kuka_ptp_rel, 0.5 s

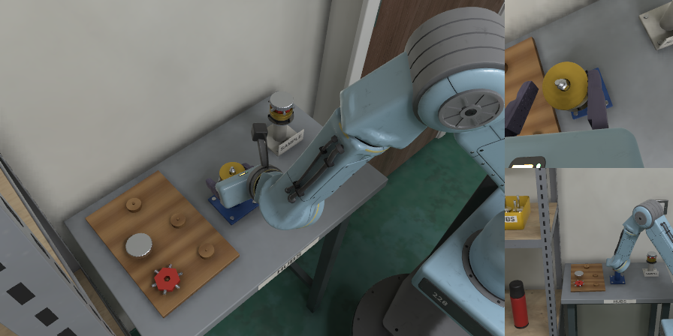R joints 39 36 -7 124 -120 51 -35, 321 -448 102, -18 -81 -56, -97 22 0, 65. Torso joints 532. Camera 650 -51 805, -39 -45 -80, -75 66 0

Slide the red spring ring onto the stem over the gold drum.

PTP_REL {A1 -2.70, A2 -2.45, A3 0.46, A4 2.36, A5 2.30, A6 1.45, A7 -1.29}
